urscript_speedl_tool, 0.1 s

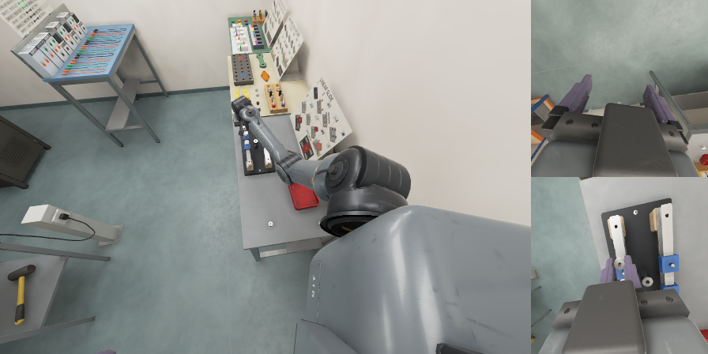R -114 707 712, -5 94 33, 99 0 15, 19. L -469 705 -243, 0 100 0, 22 0 98, 94. Base. Head -77 60. Camera 1673, 0 87 50, 100 0 0

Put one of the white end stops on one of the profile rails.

speedl(in_tool([0.151, 0.003, 0.093, 0.00, 0.00, 0.00]), a=5) # right
rq_move(254) # right
speedl(in_tool([0.000, 0.000, 0.000, 0.00, 0.00, 0.00]), a=5) # left
rq_move(0) # left
set_base([0.000, 0.000, 0.00])
set_head([0.00, 0.00])
